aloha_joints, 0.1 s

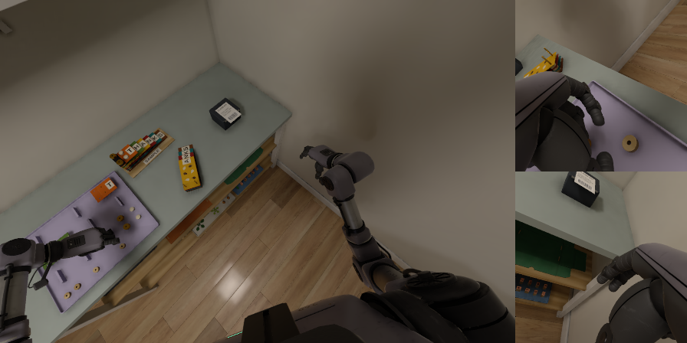R joints -7 18 133 18 -87 5, 410 -300 146, 0 0 -100, 99 15 0, 88, tips 15 -4 125, 25 98 125, 5 99 125, -11 40 66, -27 37 59. L joints 0 59 78 96 -84 -93, 360 539 59, 0 0 -100, -20 98 0, 17, tips 15 -24 108, 23 -69 109, 5 -44 74, -11 -40 66, -27 -38 60. Torso joints 557. Base. Head -17 69. Camera 213 -16 784, 34 -11 -93, -29 -96 0
[0.001, 1.021, 1.363, 1.683, -1.470, -1.619, 0.18, 0.015, -0.024, 0.108, 0.023, -0.069, 0.109, 0.005, -0.044, 0.074, -0.011, -0.040, 0.066, -0.027, -0.038, 0.060, -0.125, 0.308, 2.323, 0.312, -1.519, 0.084, 0.91, 0.015, -0.004, 0.125, 0.025, 0.098, 0.125, 0.005, 0.099, 0.125, -0.011, 0.040, 0.066, -0.027, 0.037, 0.059, 0.557, 0.000, 0.000, 0.000, -0.299, 1.201]

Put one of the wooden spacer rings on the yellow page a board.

[-0.045, 1.088, 1.210, 1.777, -1.471, -1.784, 0.17, 0.016, -0.024, 0.108, 0.023, -0.067, 0.108, 0.005, -0.044, 0.075, -0.011, -0.040, 0.067, -0.027, -0.038, 0.060, -0.124, 0.305, 2.323, 0.308, -1.521, 0.082, 0.92, 0.015, -0.004, 0.125, 0.026, 0.098, 0.125, 0.005, 0.099, 0.125, -0.011, 0.040, 0.066, -0.027, 0.037, 0.059, 0.557, 0.000, 0.000, 0.000, -0.296, 1.201]
